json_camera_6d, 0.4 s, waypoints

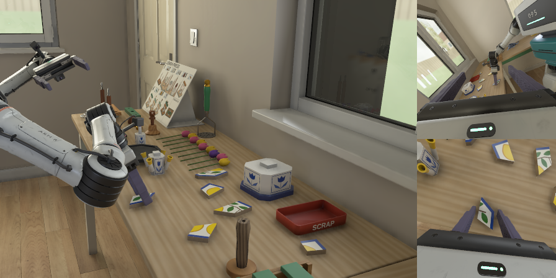R -186 157 1167, 34 83 45, 47 27 -84, 64. L -459 -205 1347, 59 31 -74, -76 53 -38, 128. Base. Camera 521, 2 -96 -30
{"right": {"position": [-0.186, 0.157, 1.167], "rotation": [0.817, -0.494, 0.297, 0.469, 0.271, -0.840], "gripper": 0.064}, "left": {"position": [-0.459, -0.205, 1.347], "rotation": [-0.272, -0.790, -0.549, -0.761, 0.526, -0.380], "gripper": 0.128}, "base": [0.000, 0.000, 0.000]}

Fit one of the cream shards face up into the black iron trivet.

{"right": {"position": [-0.187, 0.157, 1.167], "rotation": [0.816, -0.500, 0.289, 0.464, 0.269, -0.844], "gripper": 0.036}, "left": {"position": [-0.459, -0.205, 1.347], "rotation": [-0.272, -0.790, -0.549, -0.761, 0.526, -0.380], "gripper": 0.128}, "base": [0.000, 0.000, 0.000]}
